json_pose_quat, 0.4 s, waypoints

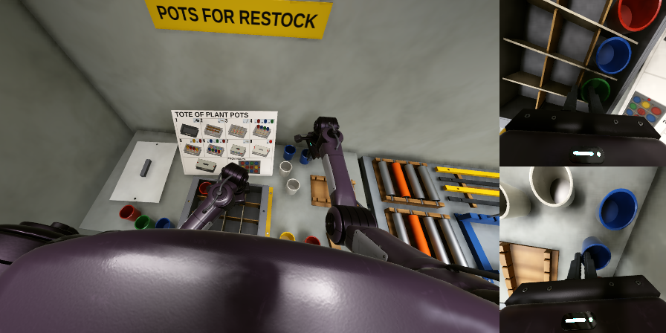R 603 -207 65, 0 0 -100, 96 26 0, 6. L 365 89 68, 3 2 -100, 96 26 3, 19. Base. Camera 122 8 753, 50 7 -86, 13 -99 0
{"right": {"position": [0.603, -0.207, 0.065], "rotation": [0.002, 0.607, 0.795, -0.001], "gripper": 0.006}, "left": {"position": [0.365, 0.089, 0.068], "rotation": [0.005, 0.607, 0.795, 0.017], "gripper": 0.019}, "base": [0.000, 0.000, 0.000]}

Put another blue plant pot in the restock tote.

{"right": {"position": [0.598, -0.203, 0.087], "rotation": [-0.001, 0.606, 0.795, -0.002], "gripper": 0.000}, "left": {"position": [0.363, 0.102, 0.091]}}
